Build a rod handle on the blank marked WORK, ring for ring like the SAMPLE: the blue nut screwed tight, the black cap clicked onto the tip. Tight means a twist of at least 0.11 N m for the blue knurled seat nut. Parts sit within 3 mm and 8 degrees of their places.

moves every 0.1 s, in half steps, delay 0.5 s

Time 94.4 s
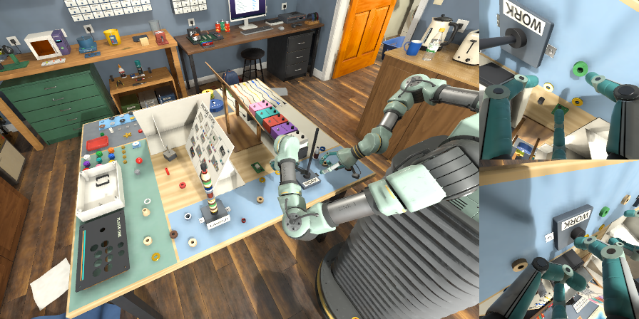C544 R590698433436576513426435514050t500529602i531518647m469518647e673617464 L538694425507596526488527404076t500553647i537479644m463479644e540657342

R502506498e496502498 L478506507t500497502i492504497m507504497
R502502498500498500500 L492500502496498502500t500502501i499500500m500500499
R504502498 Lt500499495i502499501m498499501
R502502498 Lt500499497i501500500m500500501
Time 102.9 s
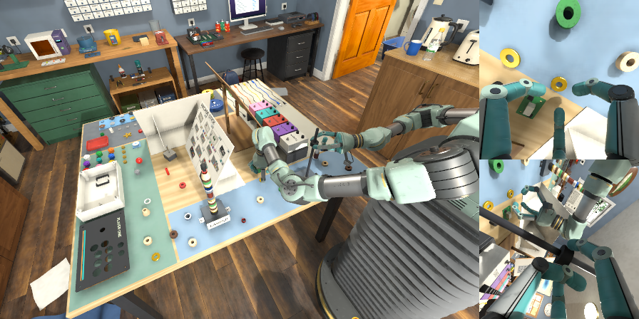C544 R571659432400507500493400499036t500529602i522511648m478510648e695647458 L517707434500600499500499400044t500530633i526485632m474485632e542651368

hold
L504496500
hold
Lt500498500i497502501m503502501
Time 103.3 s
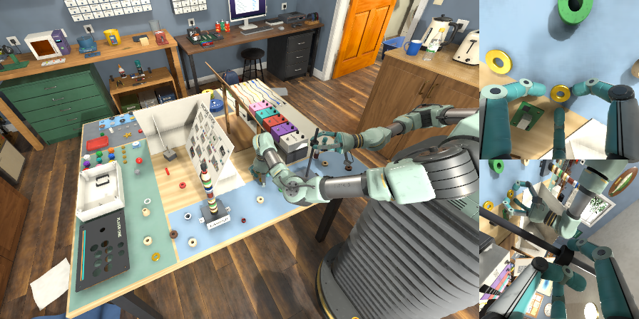C544 R571659432400507500493400499036t500529602i522511648m478510648e695647458 L517714434500600500501500400044t500530633i526485632m474485632e544654368

Li496502501m504502501
Lt500494500i496502500m504502500
Li495503500m505502500
Lt500496500i495503500m505503500
Lt500497500i495503500m505503500
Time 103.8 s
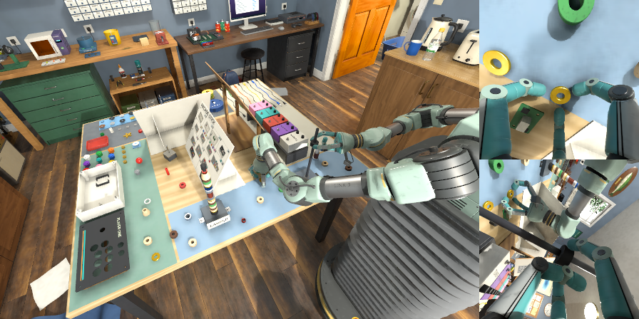C544 R571659432400507500493400499036t500529602i522511648m478510648e695647458 L517714434500600500501500400043t500530633i526485632m474486633e544654368

Lt500497500i495503500m505503500
Lt500499500i495503500m502501500
Lt500500499i498501498m503501498
Lt500498498i495503496m505503496
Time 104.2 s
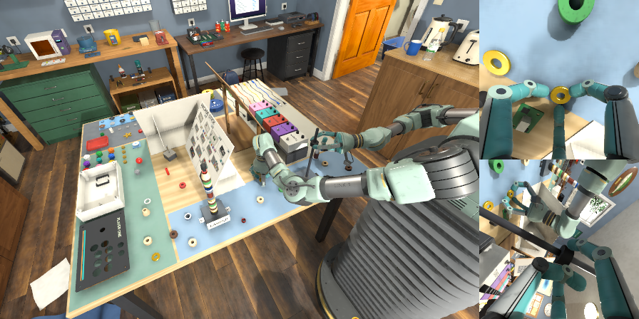C544 R571659432400507500493400499036t500529602i522511648m478510648e695647458 L517714434500600500501500400031t500524633i520488633m480488633e544654368

hold
Lt500497498
Lm505503497
Lm504503497
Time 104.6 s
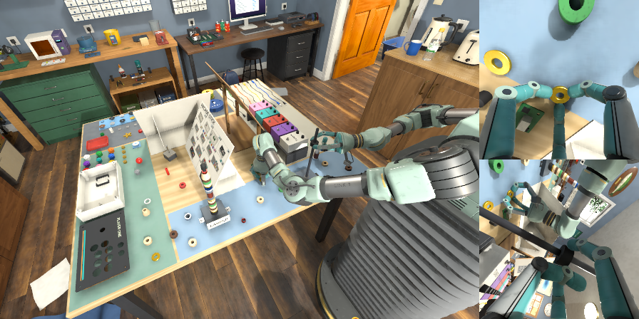C544 R571659432400507500493400499036t500529602i522511648m478510648e695647458 L517714434500600500501500400026t500523633i517490634m482490634e544654368

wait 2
L504476498
L506454498
L514426501500502500500
L526410504500504500500
L541392510500506500500
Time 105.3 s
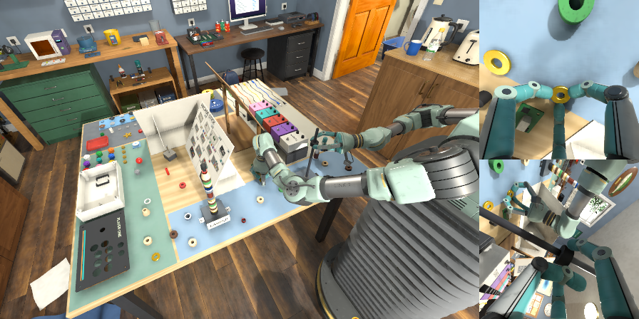C544 R571659432400507500493400499036t500529602i522511648m478510648e695647458 L517714434500600500501500400026t500523632i517491632m483490632e544654369

L553382513500506500500t500496498i495503497m505504497
L561376514500508500500i494503496
L563372514500508500500t500495498i493504496m506505497
L565370514500508500500e459410523
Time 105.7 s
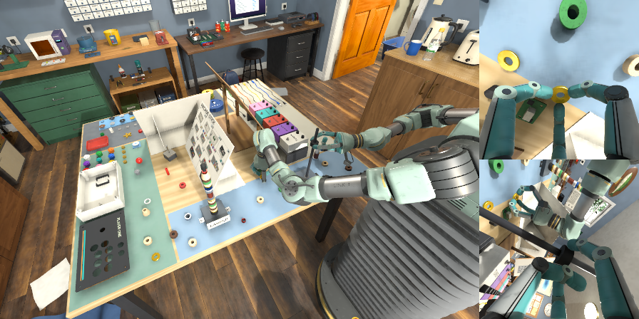C544 R571659432400507500493400499036t500529602i522511648m478510648e695647458 L518707434500600500500500400026t500523632i517491632m483490632e543652368

L565370512500508500500t500495497
L565370512498508498500i493503496m506504496
L563372512498508498500e474382534
L563372514498506498500
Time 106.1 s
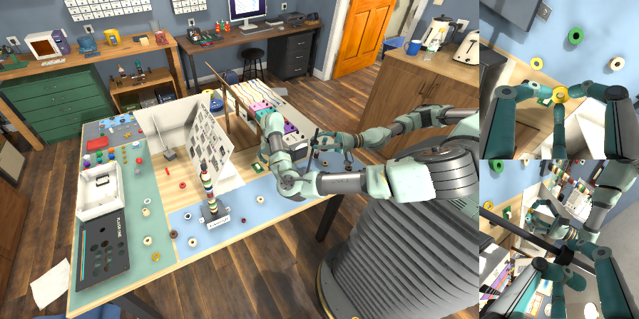C544 R571659432400507500493400499036t500529602i522511648m478510648e695647458 L527687437499600500496500400026t500523632i517491632m483491632e538646368

L565372514500506498500
L565372512500506498500e500384538
L569374508500508498500e504376534
L578384495500508500500
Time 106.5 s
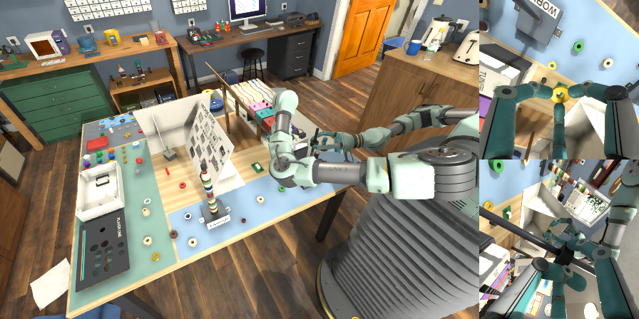C544 R571659432400507500493400499036t500529602i522511648m478510648e695647459 L538663439499600500491500400025t500523632i517491632m483491633e530625372

L587398481500506500500
L590424464500504500500
L583448457m505505496
L568474460
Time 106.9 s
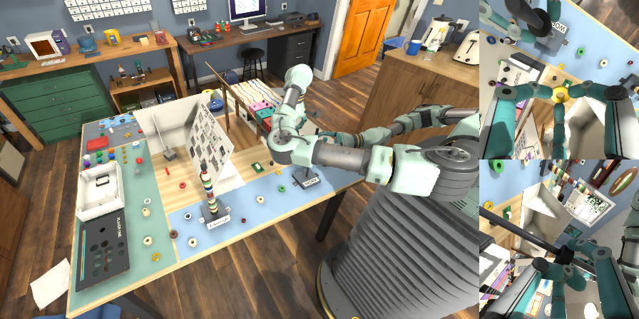C544 R571659432400507500493400499036t500529602i522511648m478510648e695647458 L548644442500600500488500401025t500523632i517491632m483491633e529609377

L548490467
L531498478
L519502487
L512502493
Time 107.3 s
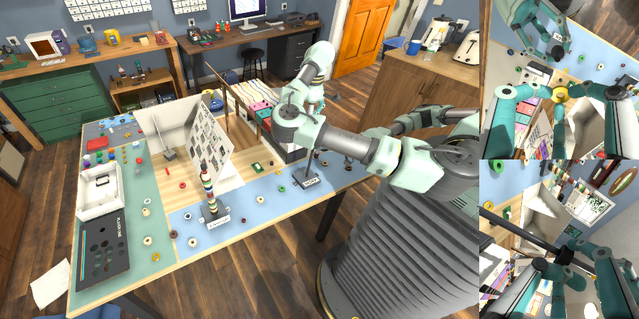C544 R571659432400507500493400499036t500529602i522511648m478510648e695647458 L563628438499600501484501401025t500523632i517491632m483491633e530589379

L508502496
L506504498
L504504498
L504504498
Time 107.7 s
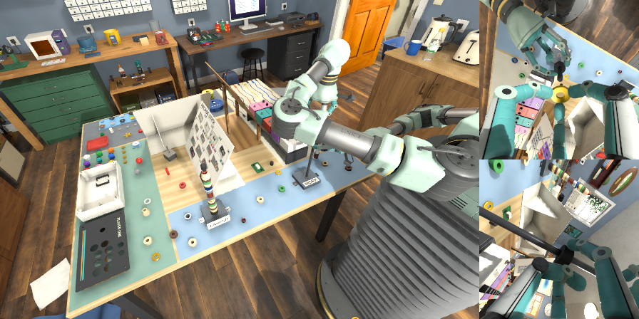C544 R571659432400507500493400499036t500529602i522511648m478510648e695647458 L569627433499600501484500401025t500523632i517491632m483491633e530586378

L504502498
L504502498
L504502498
hold
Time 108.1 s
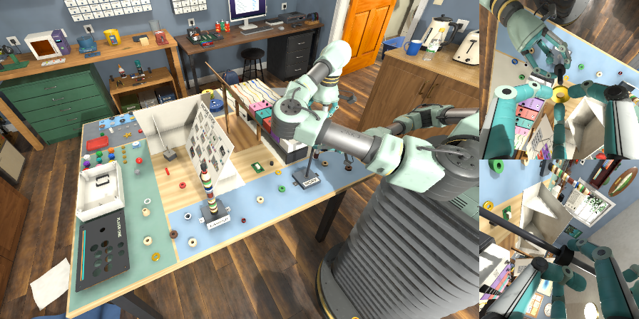C544 R571659432400507500493400499036t500529602i522511648m478510648e695647458 L570628433500600500484500401025t500523632i517491632m483491633e530587378

L504500500i494504496m505506495
hold
hold
hold
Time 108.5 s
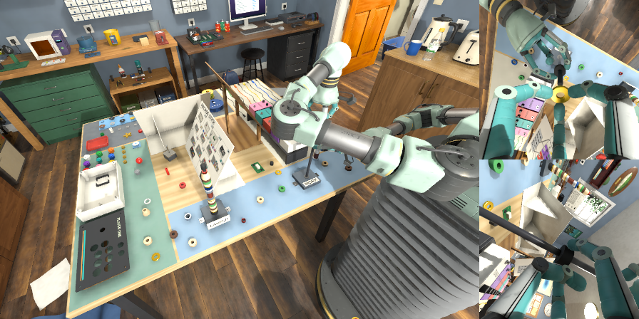C544 R571659432400507500493400499036t500529602i522511648m478510648e695647458 L570629433500600500484500401025t500523632i517491632m483491633e530588378

L502512498500502500500
L502528498e500534506
L502538498e498542504
L502536500e500540506
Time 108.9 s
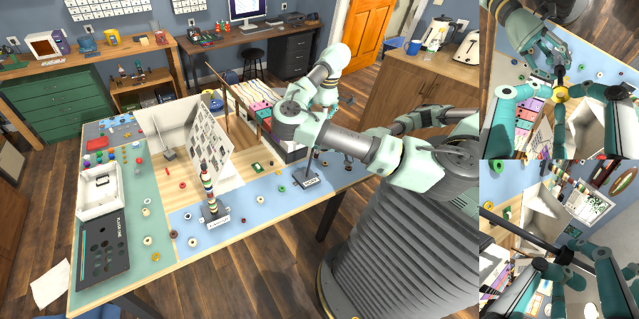C544 R571659432400507500493400499036t500529602i522511648m478510648e695647458 L570629433500600500484500401025t500523632i518492632m483492632e530588378

L502528500500500500500m505504497
L504528498
L504536498
L504544498
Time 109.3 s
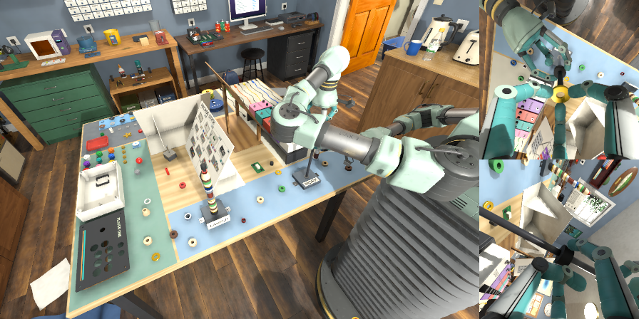C544 R571659432400507500493400499036t500529602i522511648m478510648e695647458 L570632433500600500483500401025t500523632i518492632m483492632e529590378

L504554498
L504556500
L504548500
L502534498e504540502
